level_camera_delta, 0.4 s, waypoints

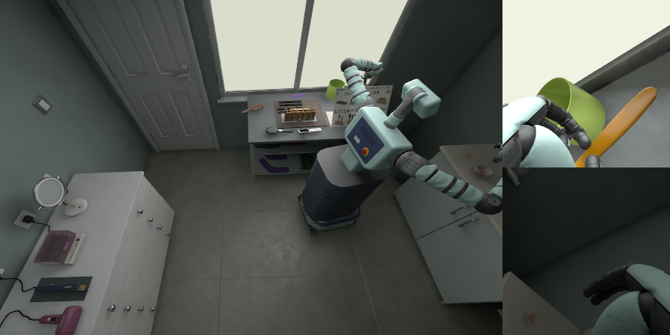R 1281 930 695, 34 92 19, 30 -30 91, 72, tips 13 -3 105, 17 81 105, 4 82 105. L 837 1053 1494, 5 98 -17, 45 -17 -87, 4, tips 15 -27 90, 16 -49 91, 6 -38 53. Base. Camera 1996, -3 82 57, 100 4 0

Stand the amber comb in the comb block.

R501501499500500500499t500500500i500500500m500500500 L500500499500500500497t500494497i501506497m500500500 B461478611
